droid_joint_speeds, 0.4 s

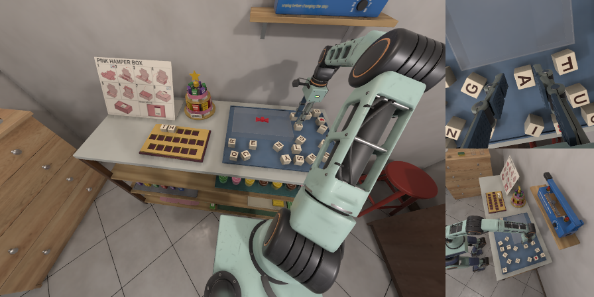R joints 26 46 16 70 -13 66 -100, 614 -172 914, 0 0 -100, 100 2 0, 43. Torso joints 304. Base. Camera -8 144 1431, 59 7 -81, 12 -99 0

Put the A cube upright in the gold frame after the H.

[0.05, 0.10, -0.02, -0.09, -0.01, -0.02, -0.07, 0.69, 0.000, 0.000, 0.000, 0.000]
